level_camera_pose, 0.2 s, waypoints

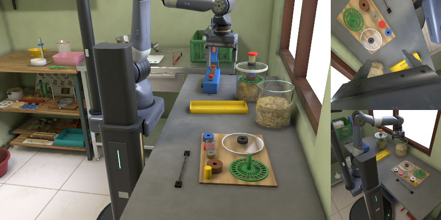R 201 346 1170, 0 100 0, -88 0 47, 90. Base. Camera 681, -2 41 91, 100 5 0
R550587542500600500412500547090 B500500500

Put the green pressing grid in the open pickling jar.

R551589539500600500426500567055
